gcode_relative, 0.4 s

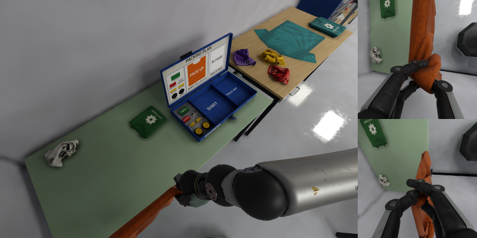R 624 -36 500, 30 20 -93, -95 2 -30, 0, tips 0 2 143, 23 -12 140, 0 18 150, -23 -6 142. L 626 305 506, 31 -25 -92, -95 -1 -31, 0, tips 0 0 141, 23 12 140, 0 -12 151, -23 12 140. Base. Camera 576 30 1053, 39 -35 -85, -64 -77 3

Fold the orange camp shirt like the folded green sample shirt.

T2 G91 G1 X0.3 Y-0.2 Z0.1
